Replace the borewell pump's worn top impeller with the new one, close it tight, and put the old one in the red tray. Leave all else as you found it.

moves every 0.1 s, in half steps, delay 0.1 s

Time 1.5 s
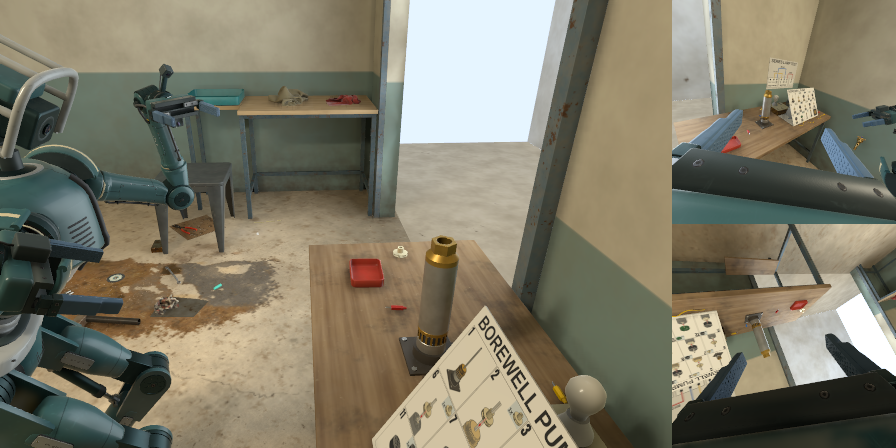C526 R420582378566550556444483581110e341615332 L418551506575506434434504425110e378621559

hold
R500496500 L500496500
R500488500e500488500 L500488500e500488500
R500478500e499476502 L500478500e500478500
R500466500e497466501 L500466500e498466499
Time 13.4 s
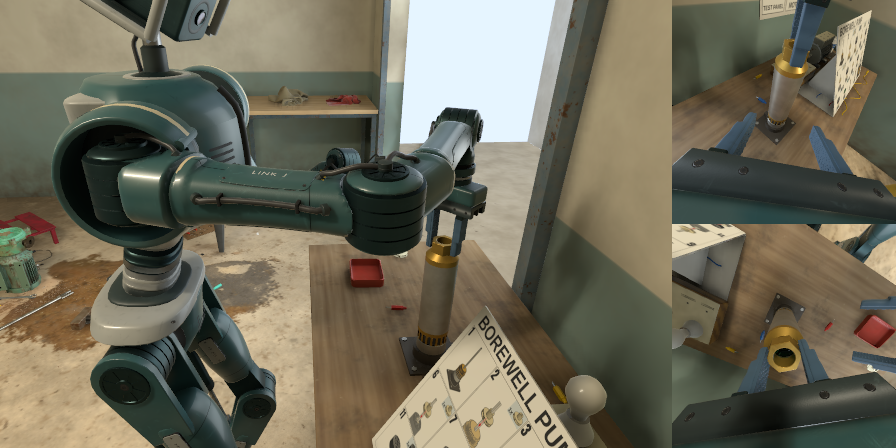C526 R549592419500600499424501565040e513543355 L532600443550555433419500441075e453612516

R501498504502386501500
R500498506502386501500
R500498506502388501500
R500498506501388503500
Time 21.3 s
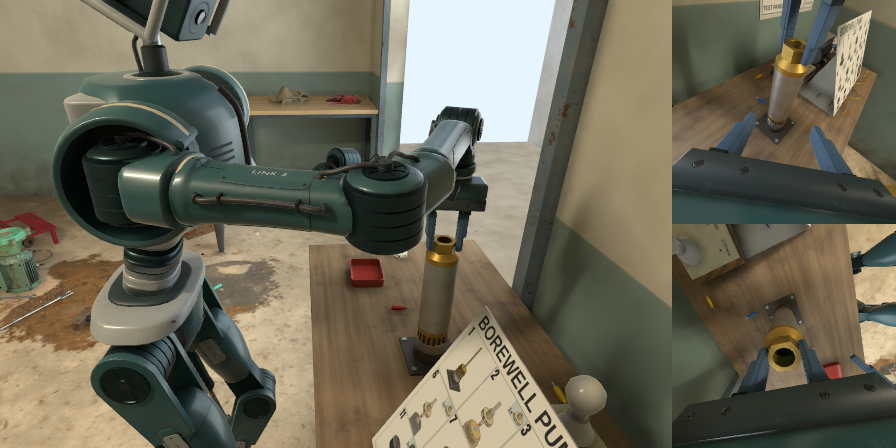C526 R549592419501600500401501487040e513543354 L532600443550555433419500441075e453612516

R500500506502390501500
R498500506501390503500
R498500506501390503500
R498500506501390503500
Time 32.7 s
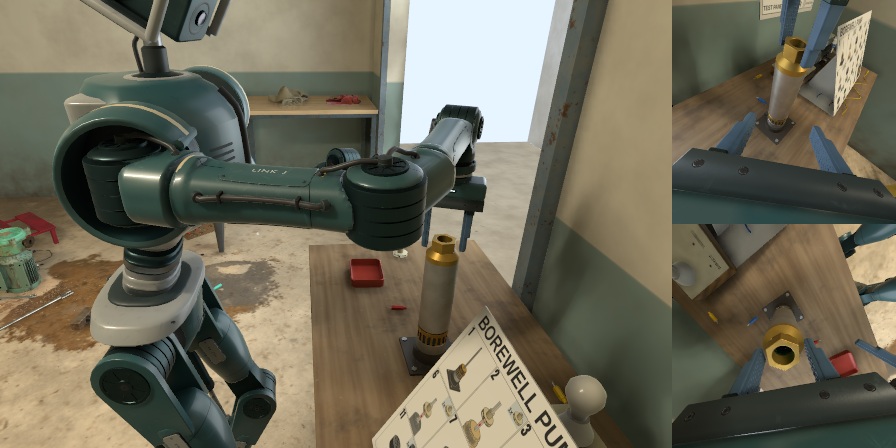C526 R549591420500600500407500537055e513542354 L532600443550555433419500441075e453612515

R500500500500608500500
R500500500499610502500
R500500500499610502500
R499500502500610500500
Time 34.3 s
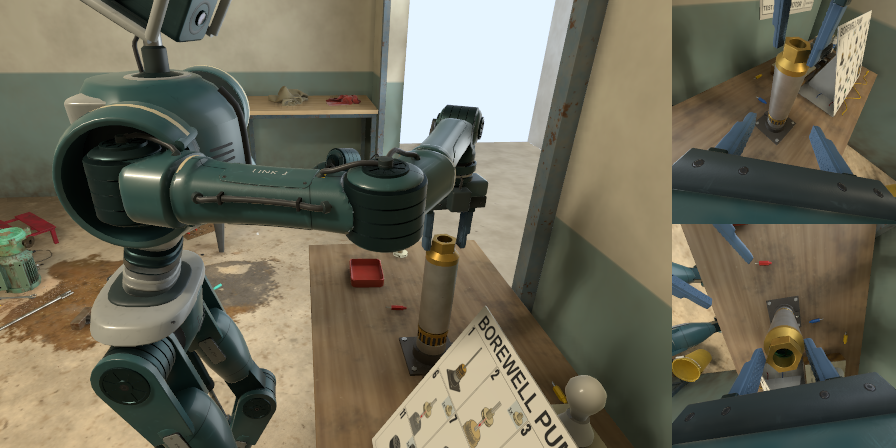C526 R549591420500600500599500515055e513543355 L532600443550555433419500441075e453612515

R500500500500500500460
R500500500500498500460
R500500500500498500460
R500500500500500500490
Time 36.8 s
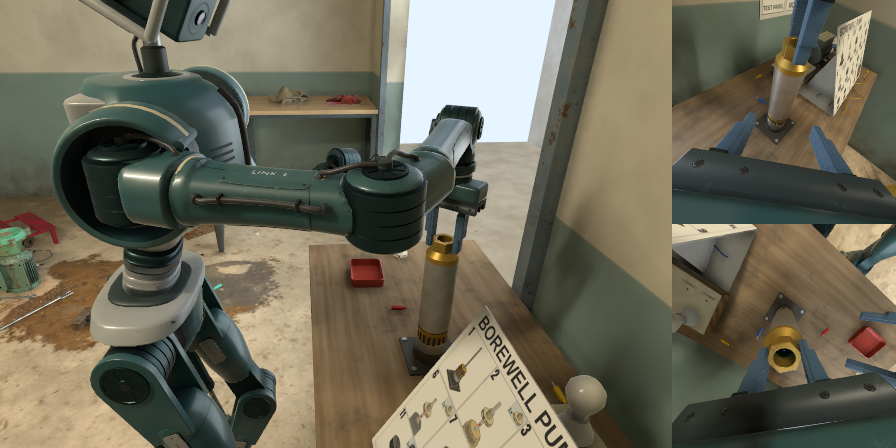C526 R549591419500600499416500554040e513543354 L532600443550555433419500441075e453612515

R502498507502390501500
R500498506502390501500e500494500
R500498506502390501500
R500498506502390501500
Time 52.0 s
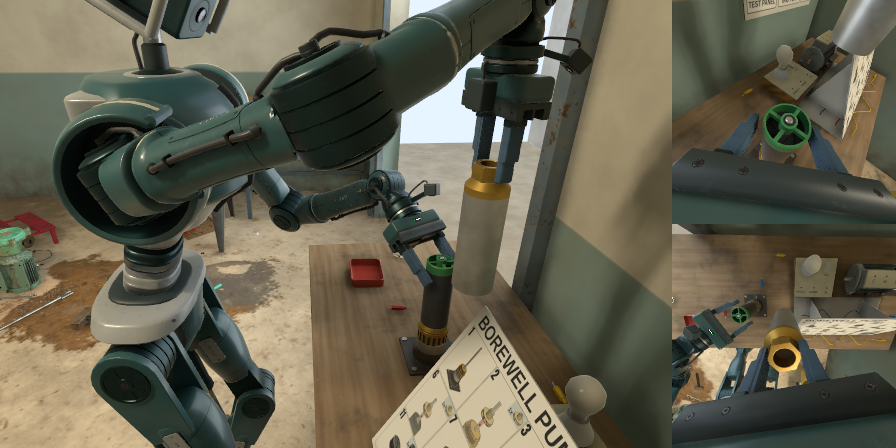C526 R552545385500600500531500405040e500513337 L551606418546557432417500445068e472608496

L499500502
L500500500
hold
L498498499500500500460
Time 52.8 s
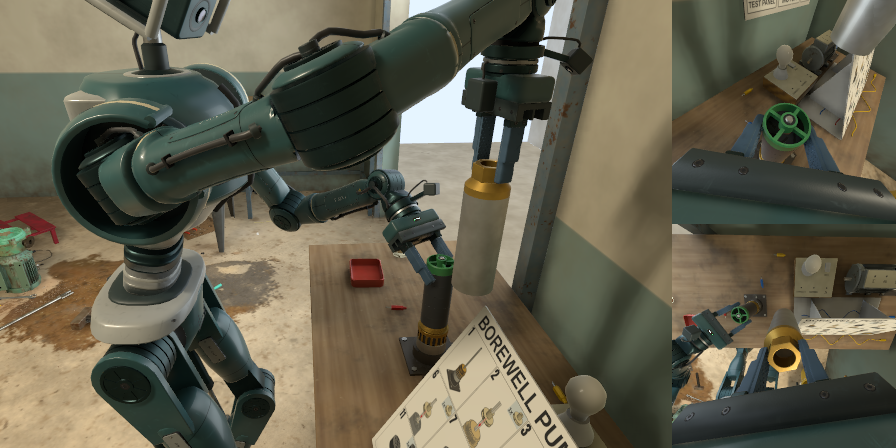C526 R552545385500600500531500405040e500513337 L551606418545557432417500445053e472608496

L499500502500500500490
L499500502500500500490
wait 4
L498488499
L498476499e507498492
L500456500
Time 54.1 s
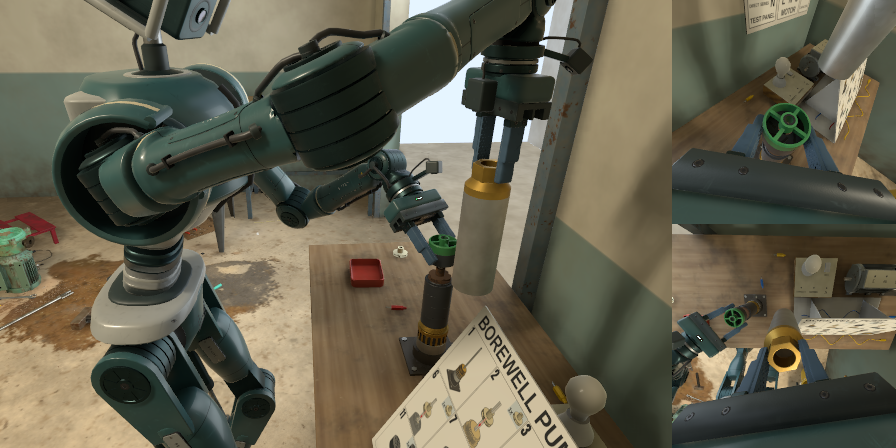C526 R552545385500600500531500405040e500514337 L551594418545557432417500445052e476605495

L473480503500502500500
L453506507500504500500
L437526510e452530517
L424548511500504500500e430540524
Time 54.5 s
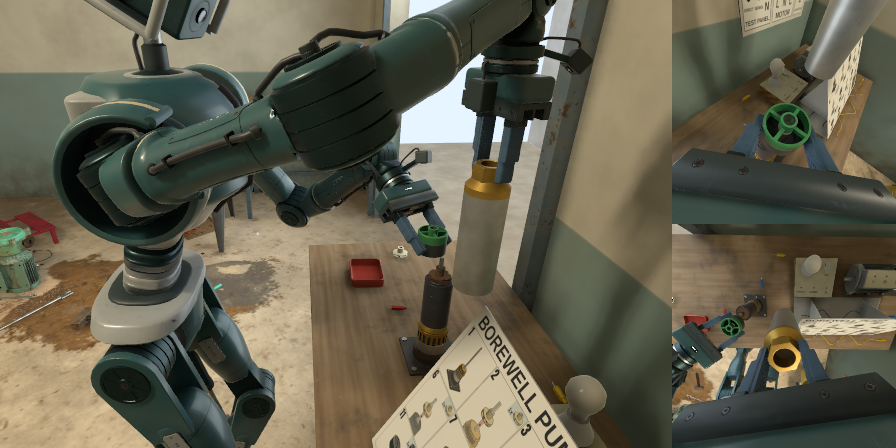C526 R552545385500600500531500405040e500514337 L544592419544557431416500446052e476605497

L419566512500506500500e417540530
L424578511500508500500
L428584511499508502500
L437590510500506500500
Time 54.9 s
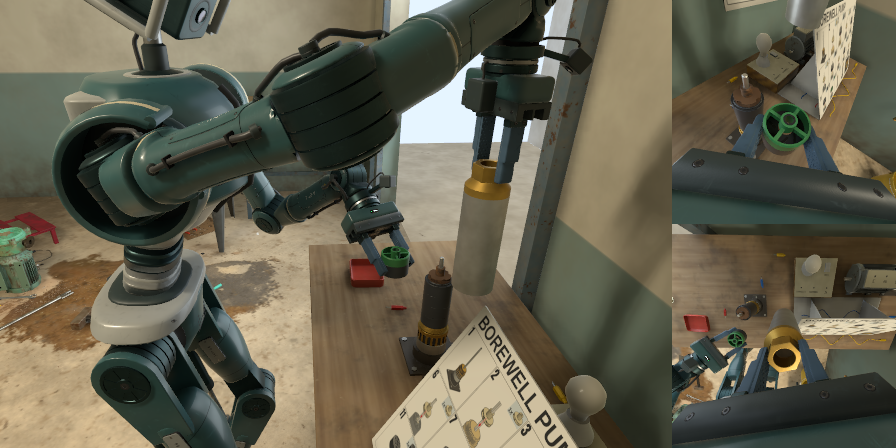C526 R552545385500600500531500405040e500514337 L528606422542557430414500449052e460613503

L444596508500506500500
L453600507500506500500
L462602506500506500500
L473602503500506500500
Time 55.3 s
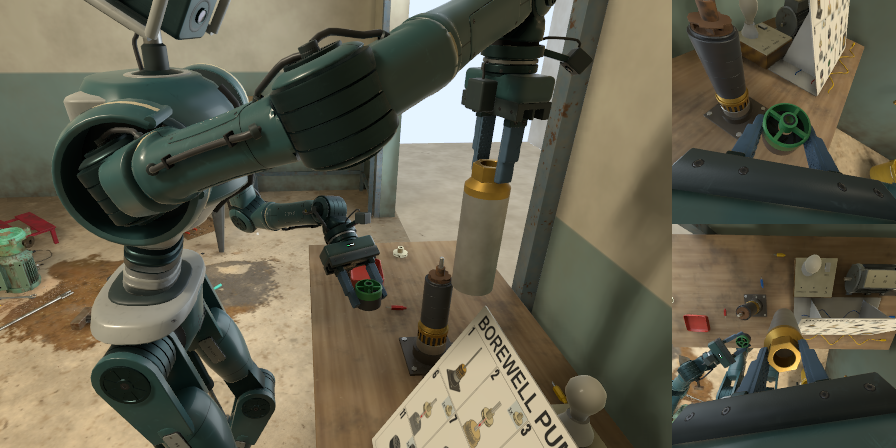C526 R552545385500600500531500405040e500514337 L517626424538557428412500453052e443616510

L480596502500506500500
L489582502
L493566502
L497546501e494502494
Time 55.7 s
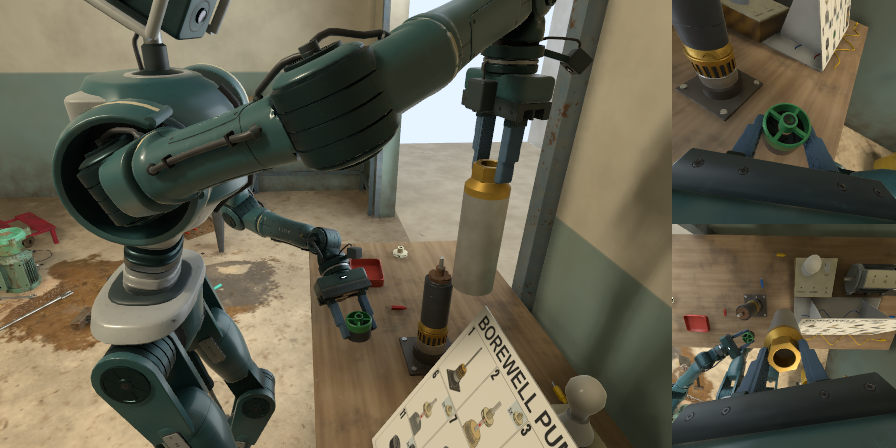C526 R552545385500600500531500405040e500514337 L514645424536558427410500456052e437616513

L500532500e496502494
L500516500e499500497
hold
hold
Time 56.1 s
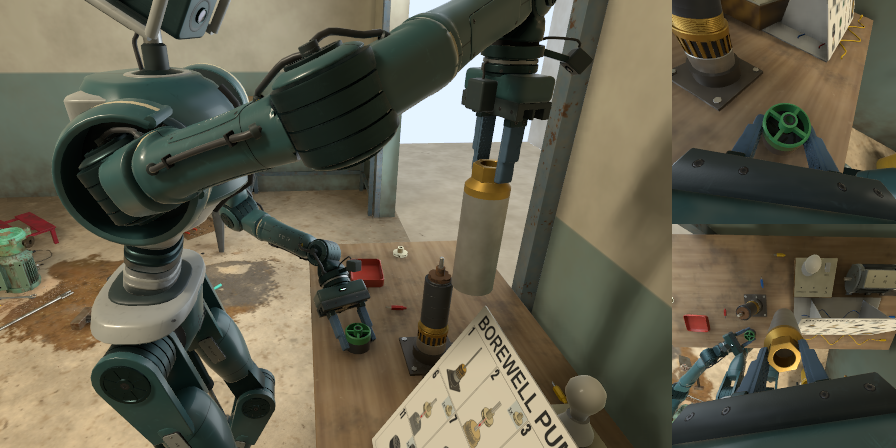C526 R552545385500600500531500405040e500513337 L514651424536558427410500456052e436616512

hold
L499500502
L499504502
L500508500
L500510500
L500510500
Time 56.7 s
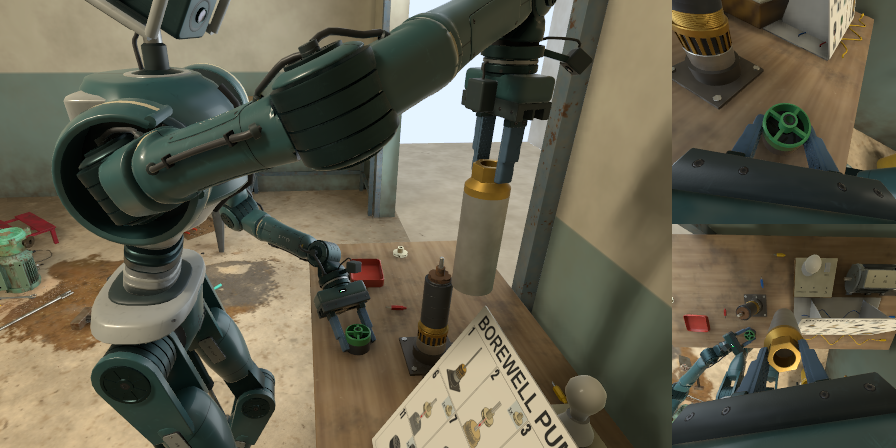C526 R552545385500600500531500405040e500513337 L514652424536557427410500456052e436616512

L498500499
L497500501
hold
hold
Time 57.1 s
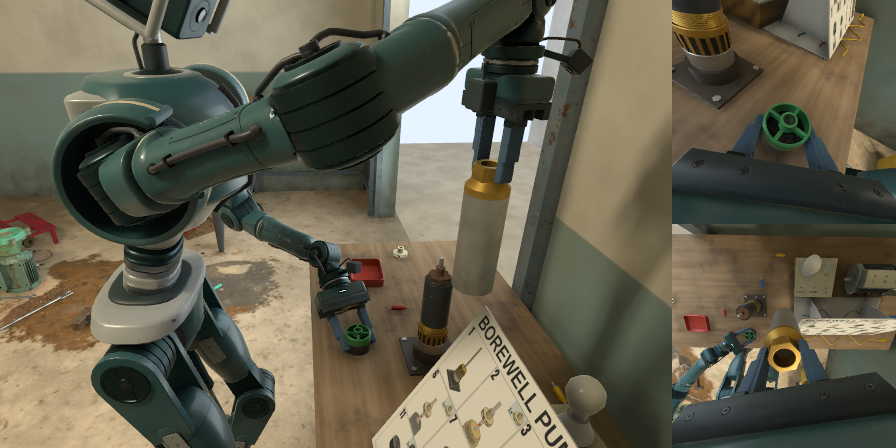C526 R552545385500600500531500405040e500513337 L514652424536557427410500456052e436616512

hold
hold
L500500500500500500518
hold
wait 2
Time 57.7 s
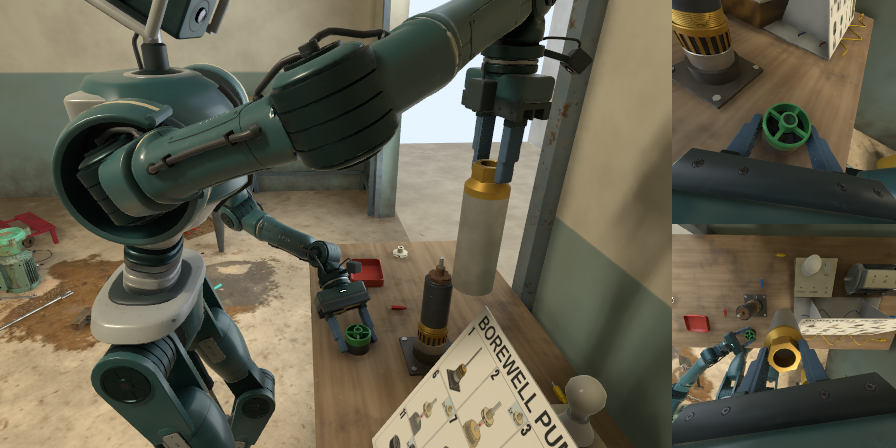C526 R552545385500600500531500405040e500513337 L514652424536558427410500456064e436616512

L499496502
L497486503
L495474509500500500474
L493454514
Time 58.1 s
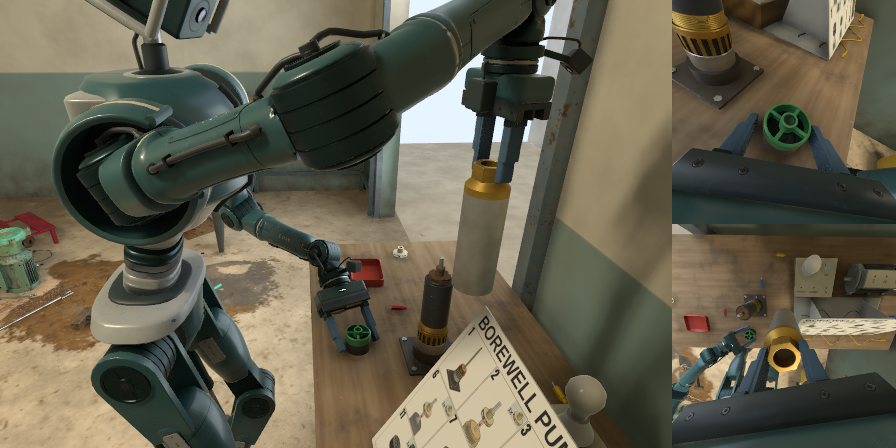C526 R552545385500600500531500405040e500513337 L514651425536558427410500456070e436616513

L493434521
L500416523500498500500
L512404525500496500500
L531398526500494500500
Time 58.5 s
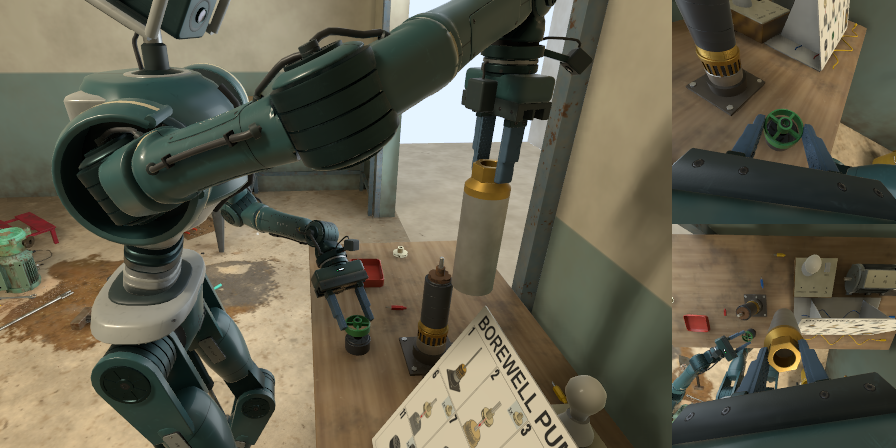C526 R552545385500600500531500405040e500513337 L514636429537558427411500455052e436614518

L547398523498492499500
L560402517498492499490
L568408511500494500500
L575416503500494500500
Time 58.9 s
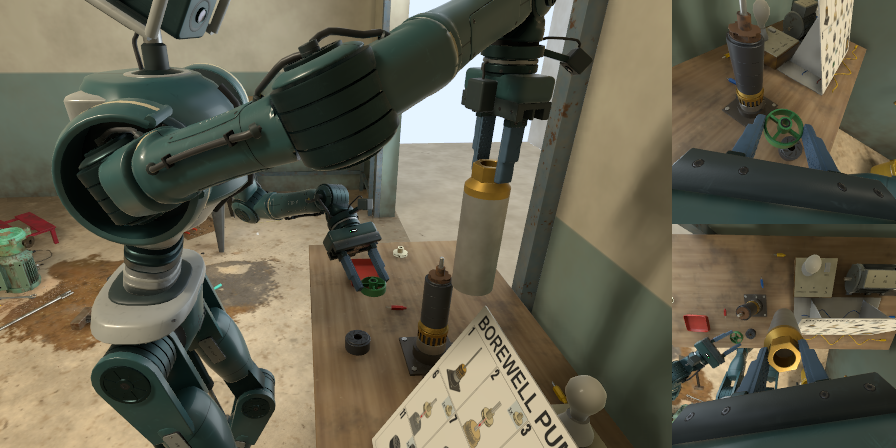C526 R552545385500600500531500405040e500513337 L522618433540557429413500451052e445612518

L581426492500492500500
L578446478500492500500
L571466468500494500500
L554486462
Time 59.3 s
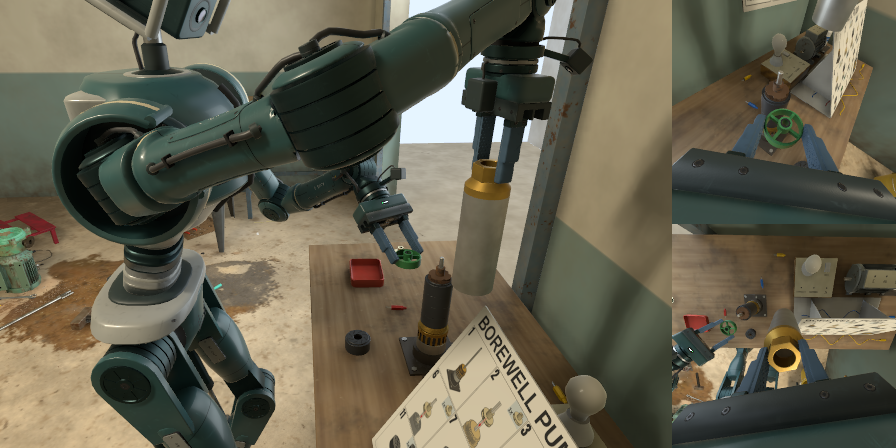C526 R552545385500600500531500405040e500513337 L540601430544557431416499446052e467607509

L539500463501496498500
L527508465
L528512457
L530516456
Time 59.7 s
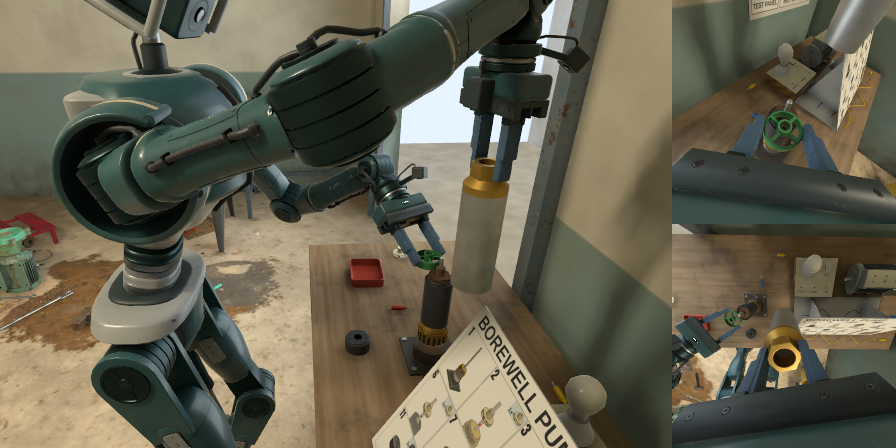C526 R551544386500600500531499405040e500513337 L547601425545558432417500445051e472606503

L525516460
L514508473
L504504489498500499500e498504487
Le496504494
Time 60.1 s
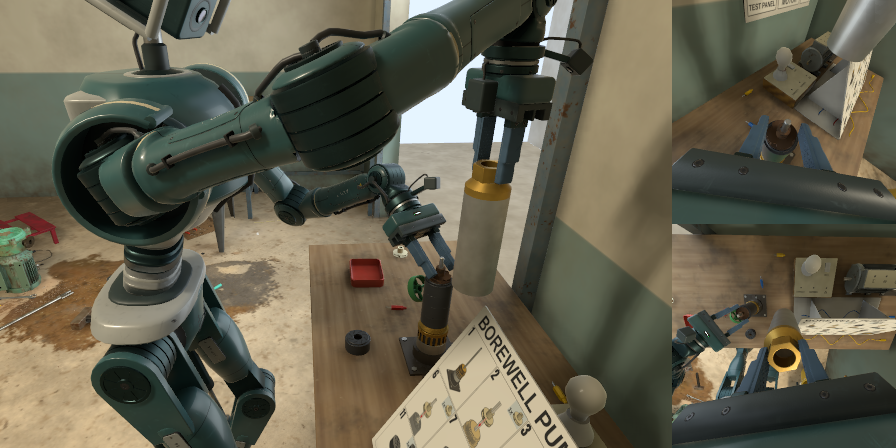C526 R552545385500600500531500405040e500513337 L551603418545558432417500445042e474605499

hold
hold
L499500502500500500505
hold
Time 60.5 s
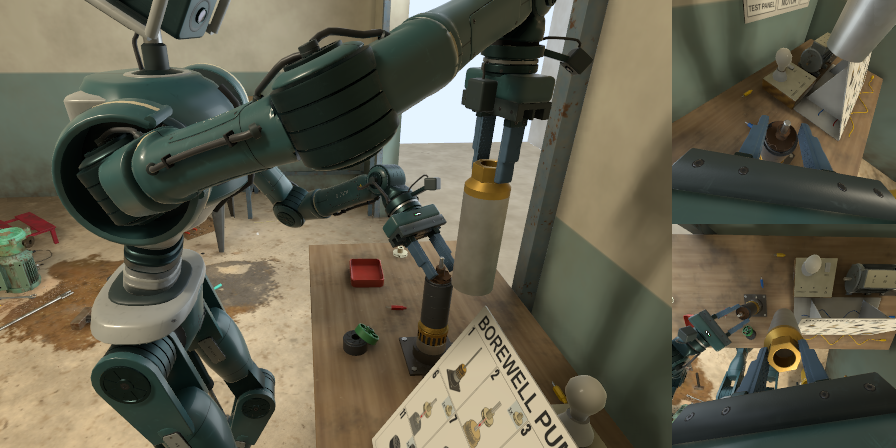C526 R552545385500600500531500405040e500513337 L551603418545557432417500445042e474606498

L498498499500500500460
L498498499500500500460
L498498499500500500460
L499502502500500500466
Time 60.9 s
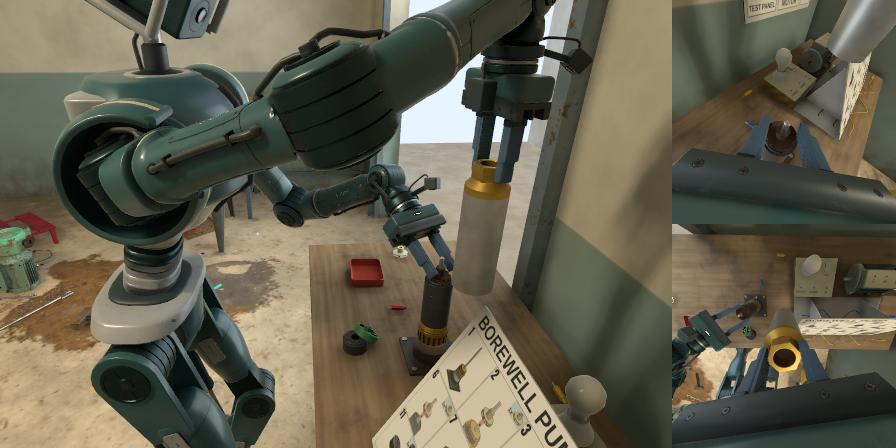C526 R552545385500600500531500405040e500513337 L551603418545557431417500445029e474606498

hold
hold
hold
hold
L500490500
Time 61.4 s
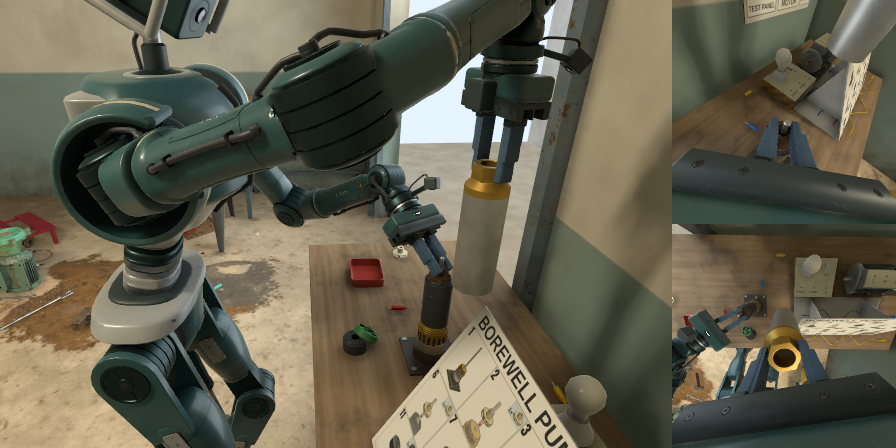C526 R552545385500600500531500405040e500513337 L551603418545557431417500445016e474606499

L500478500
L500458500
L497450501
L497446501
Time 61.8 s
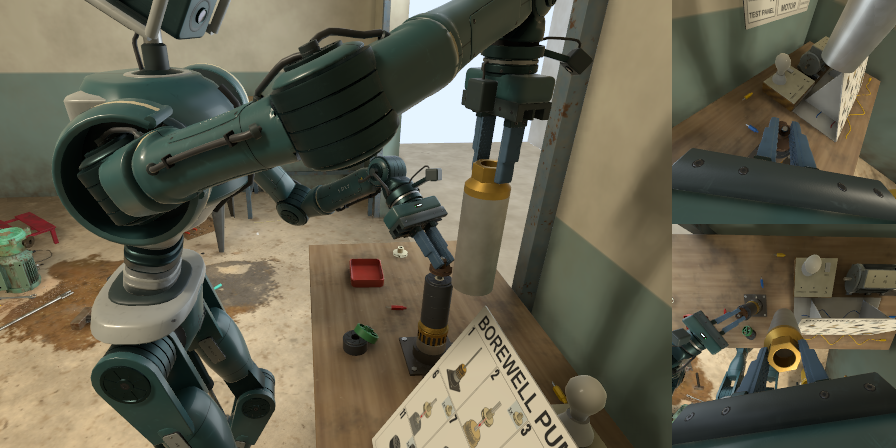C526 R552545385500600500531500405040e500513337 L551597418545557431417499445016e476605498

L497450503500498500500
L491460514500496500500
L484476528500494500500
L474492550500492500500
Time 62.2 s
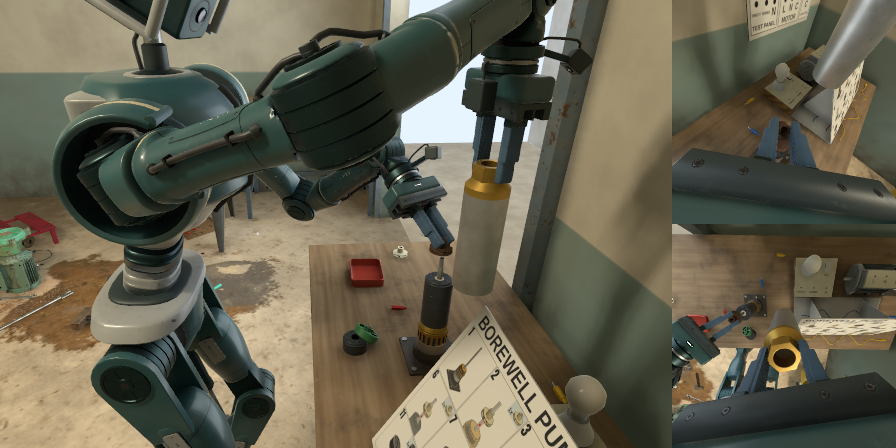C526 R552545385500600500531500405040e500513337 L550588420546557432418500443016e480601498

L464506568500488500500e454524541
L455520580500486500500
L452530587500484500500
L451538591500484500500
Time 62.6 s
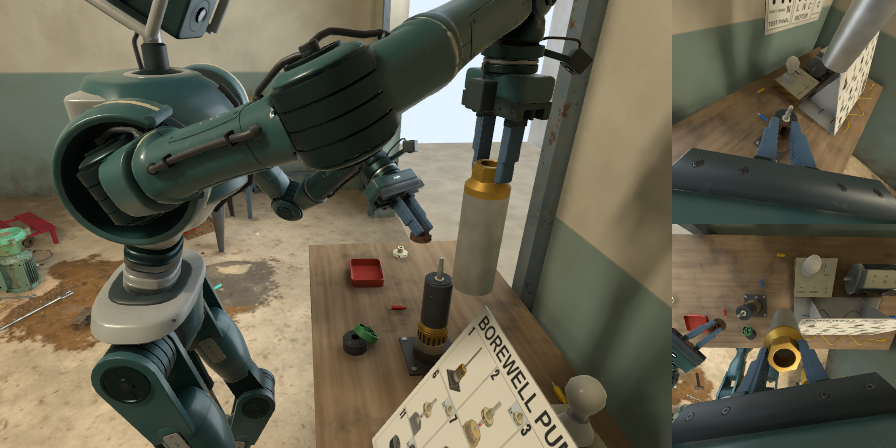C526 R552545385500600500531500405040e500513337 L541591437553557438424500435016e467607511

L451540591500484500500
L452544589500484500500e397514557
L452546587500482500500e391506551
L454548588500482500500e387496549
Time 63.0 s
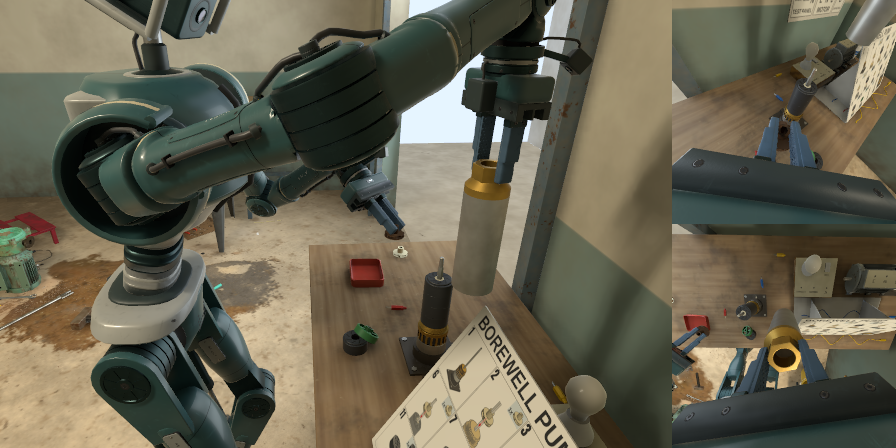C526 R552545385500600500531500405040e500514337 L532599454560557443431499427016e452609521

L454548588500484500500e386484547
L455552586500484500500
L458552585500482500500
L459556585502482501500
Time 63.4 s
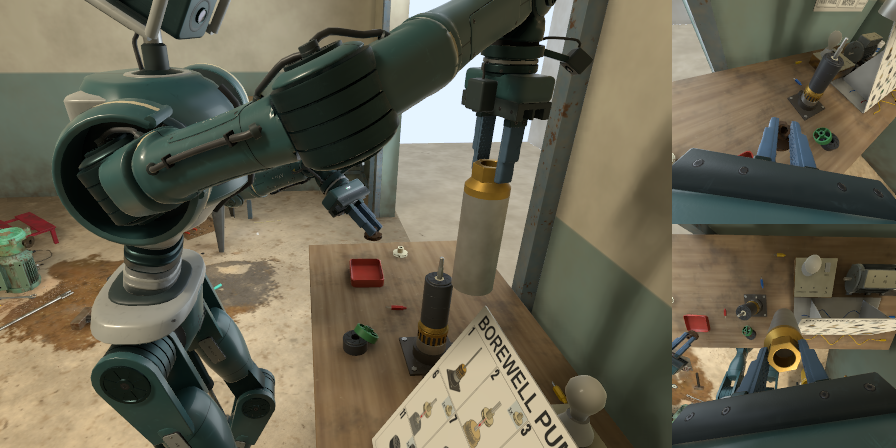C526 R552545385500600500531500405040e500513337 L522611475567557452442499418016e422605533

L460558584502482501500
L463564582500482500500
L467566577500484500500
L476562564500486500500
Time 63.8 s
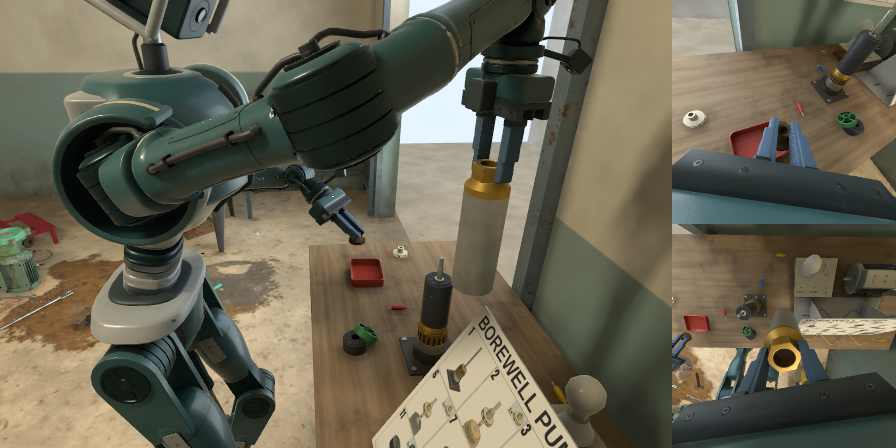C526 R552545385500600500531500405040e500513337 L516622490572557460452499412016e407599535

L486554546500488500500
L495544528500492500500
L500530513500494500500
L503516503
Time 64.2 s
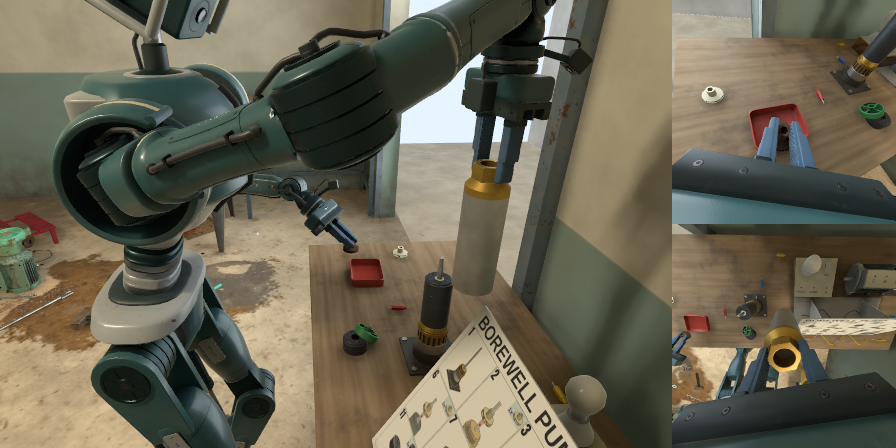C526 R552545385500600500531500405040e500513337 L513633499574557465458499409016e399596535

hold
hold
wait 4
L498498499
hold
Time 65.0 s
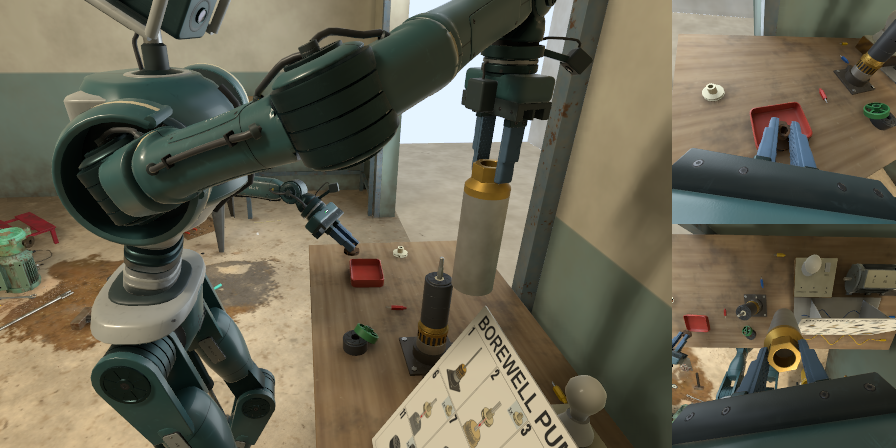C526 R552545385500600500531500405040e500513337 L514634499575557466459499409016e399597533

hold
L500500500
hold
L500502500
L508506496
L520514492
L535526485
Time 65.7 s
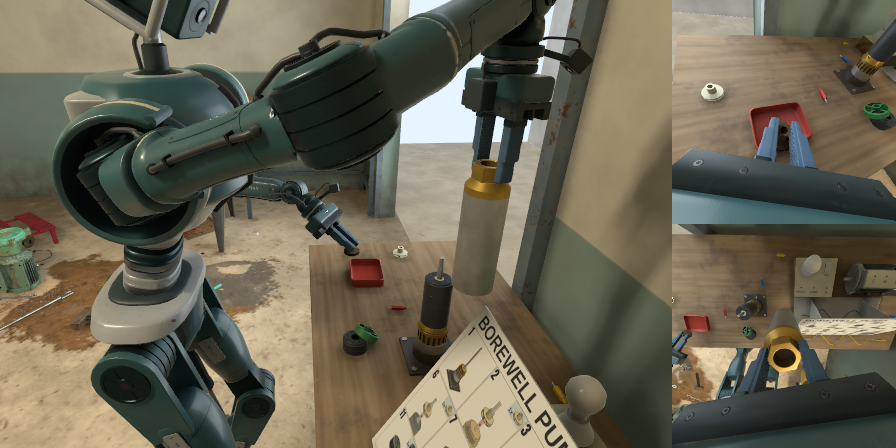C526 R552545385500600500531500405040e500513337 L514635498575557466459499409016e400597533

L543536479
L536542483
L520544490
L508540496
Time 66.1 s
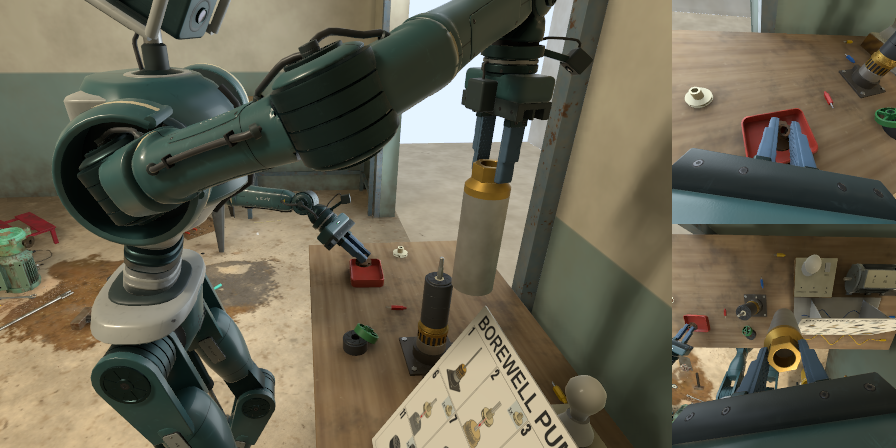C526 R552545385500600500531500405040e500513337 L523643494575557466459499409016e408605528

L503530499
L501516498
L500506500
hold
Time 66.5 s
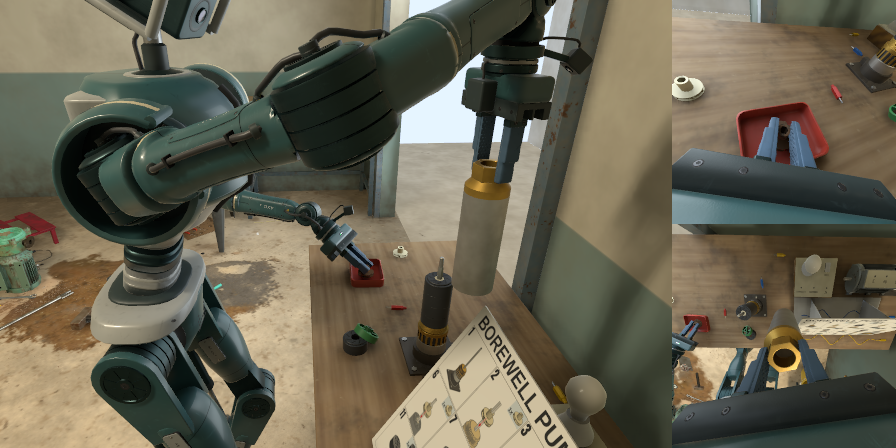C526 R552545385500600500531500405040e500513337 L523648494575557466459499409016e409606527

hold
hold
L500502500
L498506499
L498508499
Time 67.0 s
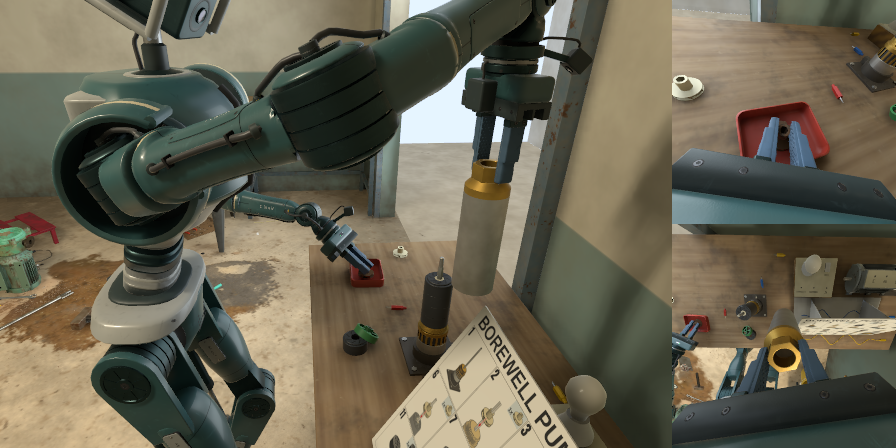C526 R552545385500600500531500405040e500513337 L524649494575557466459499409016e409606527

L497510501
L500510500
L500500500
hold
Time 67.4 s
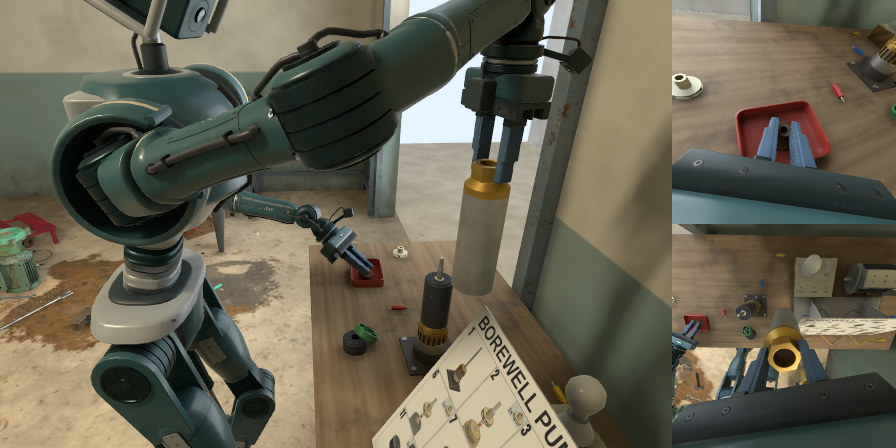C526 R552545385500600500531500405040e500513337 L523649494575557466459500409016e409606527

hold
hold
hold
hold
L497500501500500500518
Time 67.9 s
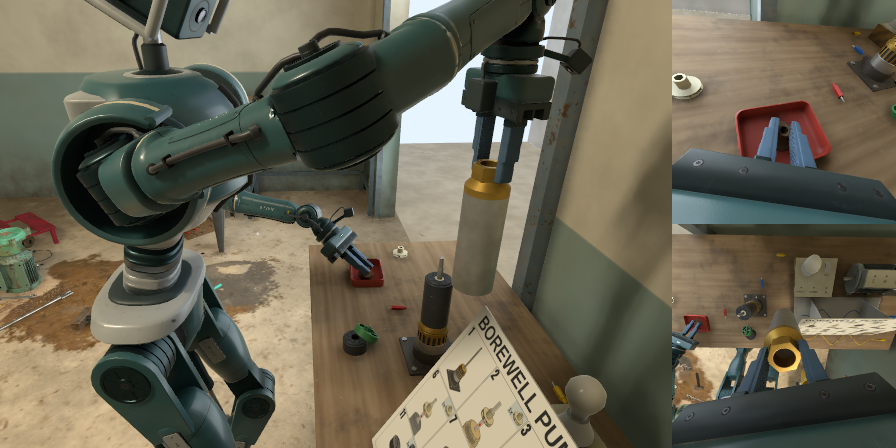C526 R552545385500600500531500405040e500513337 L524649494575557466459499409016e409606527

hold
hold
L500500500
L500496500
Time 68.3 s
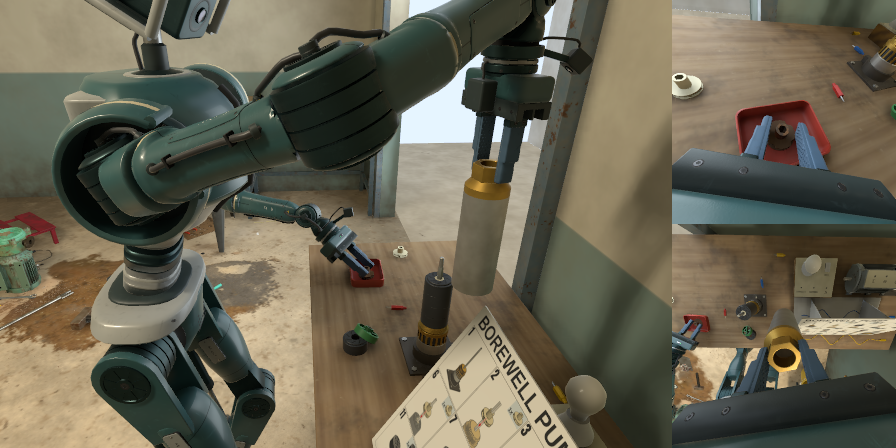C526 R552545385500600500531500405040e500513337 L523649494575557466459499409034e409606527

L497484501
L495466502500500500522
L492446504
L494436511500496500500
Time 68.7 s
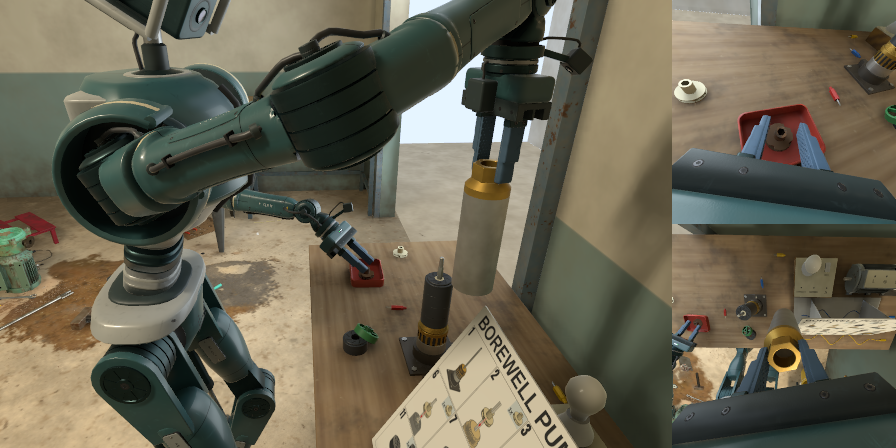C526 R552545385500600500531500405040e500513337 L523645494575557466459499409043e408605527

L503440527501492498500
L516452546501488498500
L533464569502484501500
L547474589502480501500
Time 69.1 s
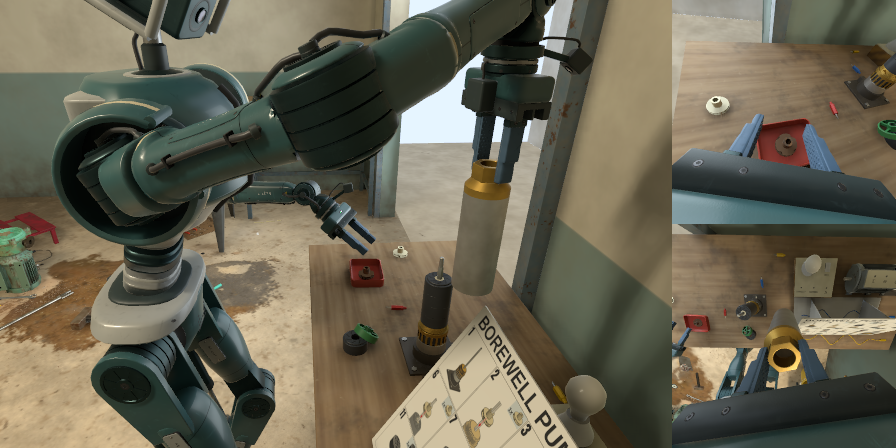C526 R552545385500600500531500405040e500513337 L524633501577557471465500406056e407604529

L557490598500480500500
L560508595500480500500
L558524577501482498500
L548530555503484499500
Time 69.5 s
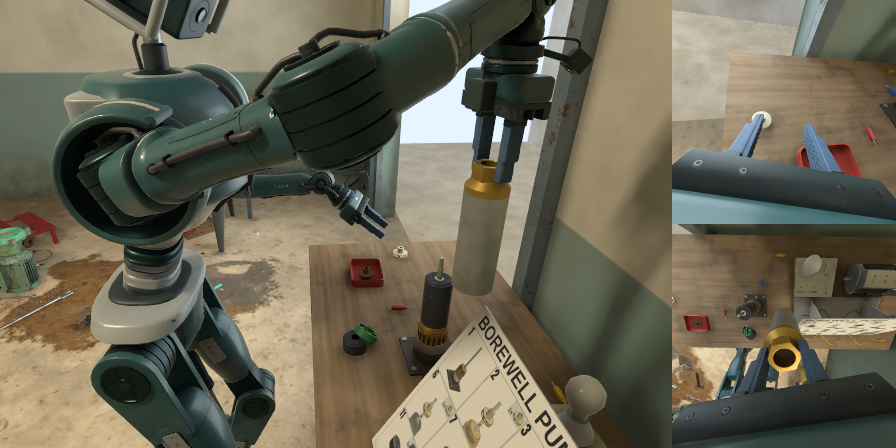C526 R552545385500600500531500405040e500513337 L537632520580558482479500402056e416604532

L532530530502488501500
L517522512
L508512503
hold
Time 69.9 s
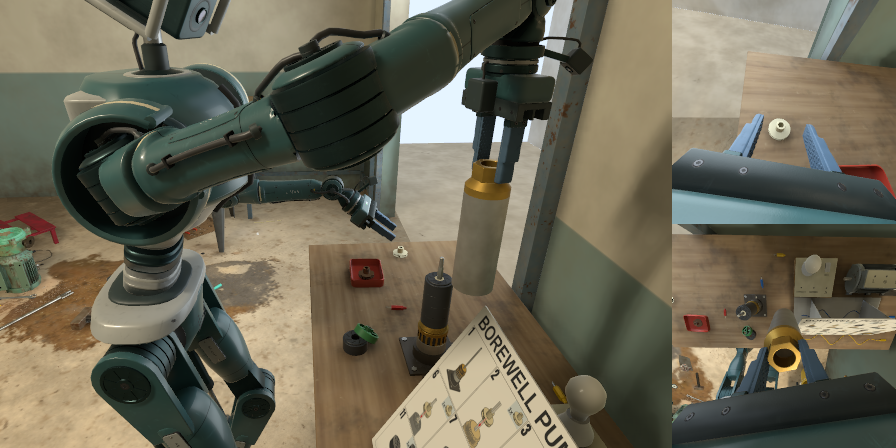C526 R552545385500600500531500405040e500513337 L543638526581558488485501401056e423607530

L498500499500498500500
L498500499
hold
hold
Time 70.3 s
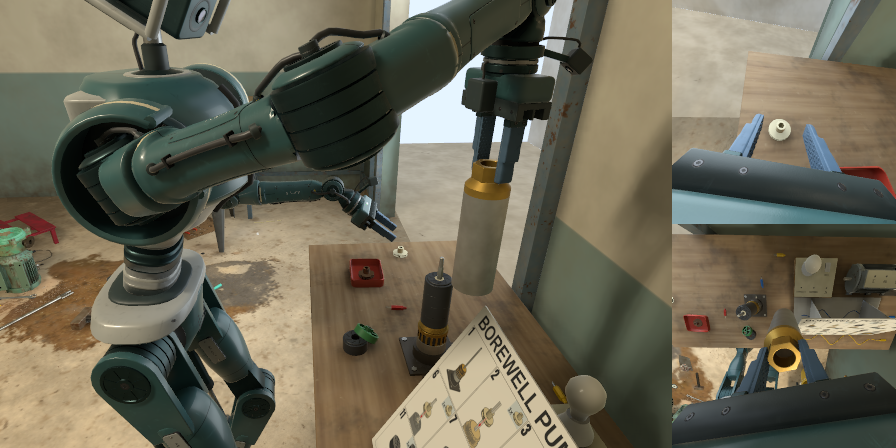C526 R552545385500600500531500405040e500513337 L543638526581558489486501401056e423608529

L504508499500500500480
L509518499
L516532497
L522538497499502497500
L520538497
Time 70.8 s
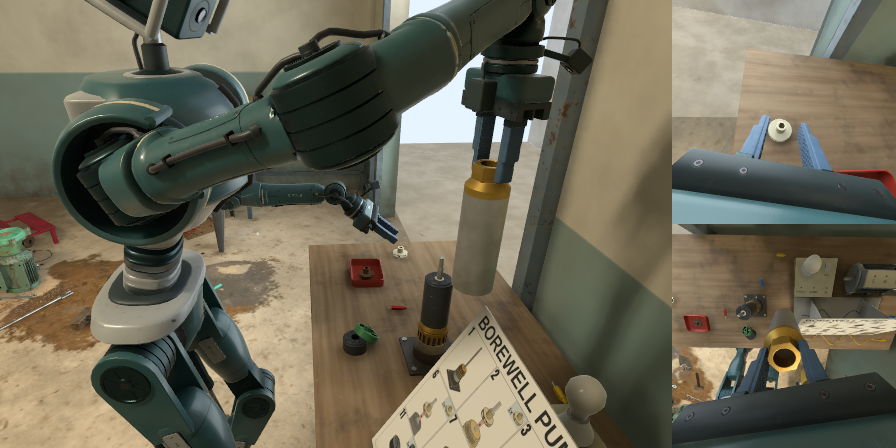C526 R552545385500600500531500405040e500513337 L545642526581558489486500401036e425608528

L517532500
L511526498
L511518500
L504510499
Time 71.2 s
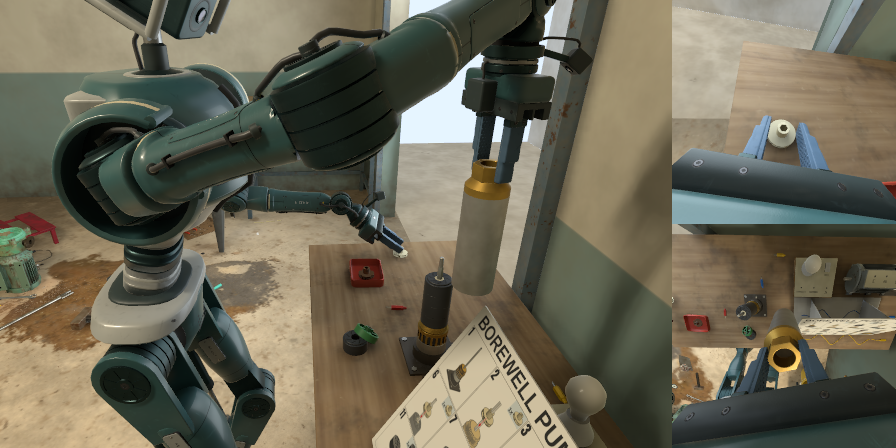C526 R552545385500600500531500405040e500513337 L549649525581557488485500401036e429609527

hold
hold
L500500500500500500464
hold
hold
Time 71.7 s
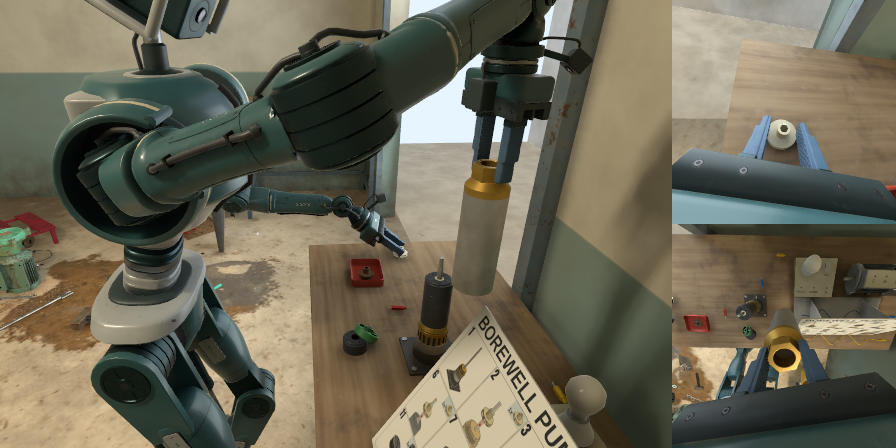C526 R552545385500600500531500405040e500513337 L550650525581557488485500401030e430610527

hold
hold
hold
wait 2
L497488501
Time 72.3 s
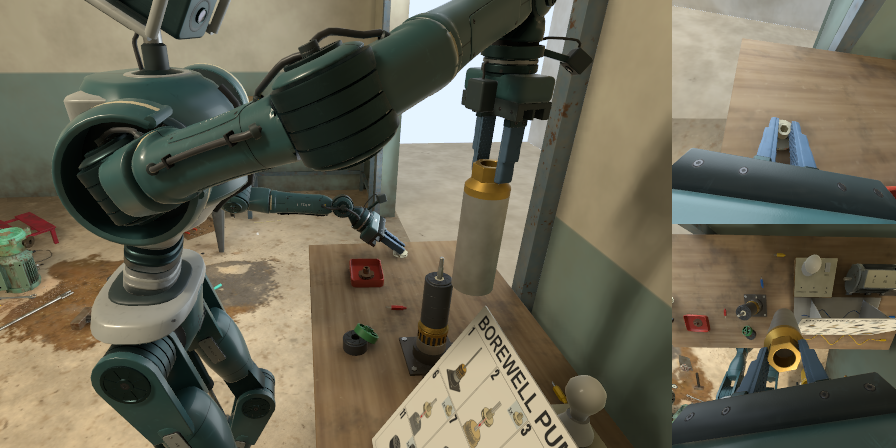C526 R552545385500600500531500405040e500513337 L550650525581557488485500401016e430610527

L498472499
L499452496500502500500
L498438487500508500500
L494430468500516500500
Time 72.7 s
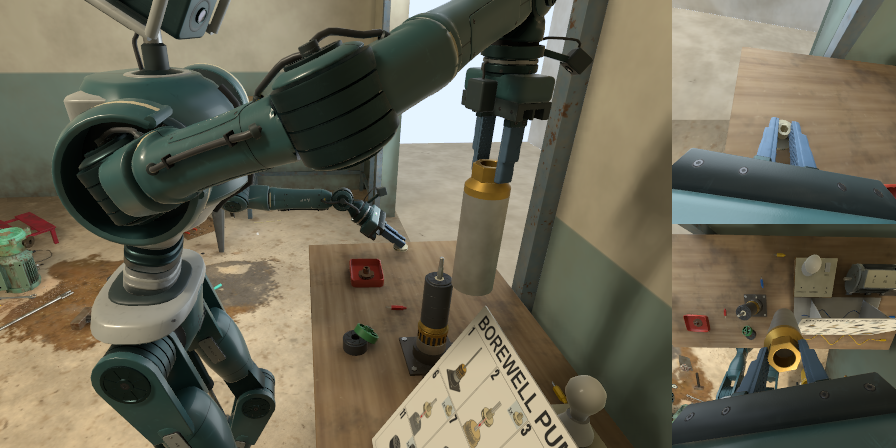C526 R552545385500600500531500405040e500513337 L550641524581557486483500401016e430608529

L491432446500522500500
L487436421500526500500
L486438406498528499500
L487442398498530499500
